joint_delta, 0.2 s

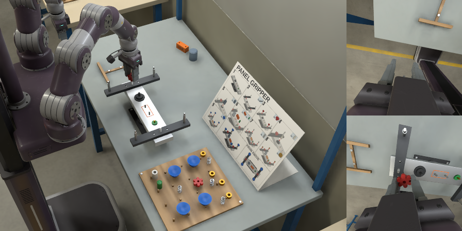R joints -41 43 20 78 -1 39 21, 408 112 147, 0 -2 -100, 35 -94 2, 36. L joints 60 16 33 114 0 17 -60, 212 452 165, 0 0 -100, 0 -100 0, 45. Torso joints 815. Base. Camera -42 -1218 1448, 29 60 -74, 90 -44 0

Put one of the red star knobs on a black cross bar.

R488535486461509515487490 L500499500501501500499500 B500500500
